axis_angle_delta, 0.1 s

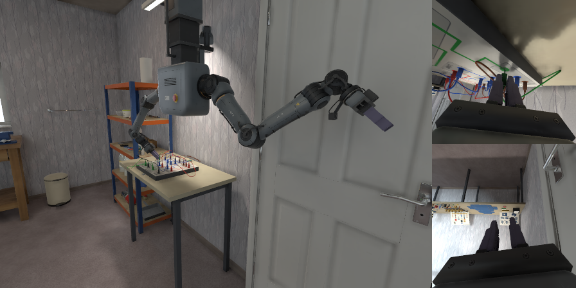R 123 -933 1287, -6 -77 -63, 98 7 -18, 25. L 81 564 871, 48 -53 -70, 74 67 -1, 11. Base. Camera -686 -1102 1355, 63 75 -20, 77 -64 2

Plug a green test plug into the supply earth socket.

right position: 0.0 0.0 0.0
left position: 0.1 0.0 -0.4; rotation: 0.90 -0.13 0.41 0.2; gripper: 0.0
base: 0.0 0.0 0.0
